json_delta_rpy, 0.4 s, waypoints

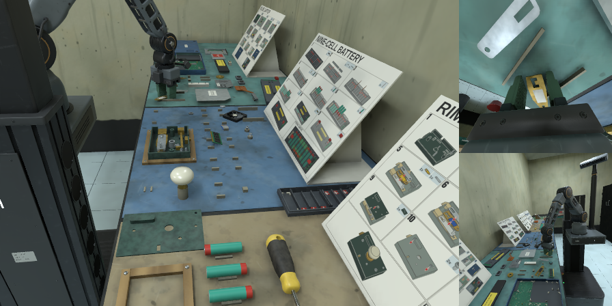R 349 -319 814, 0 0 -100, -66 -75 0, 37. Base. Camera -770 -372 1225, 85 -15 -51, -15 -99 4

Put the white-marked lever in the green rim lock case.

{"arm": {"position": {"x": -4.6, "y": 3.3, "z": 0.9}, "rotation": {"roll": 0.4, "pitch": 1.8, "yaw": 5.5}}, "base": {"forward": 0.2, "left": 0.0, "turn_left": 0.0}}
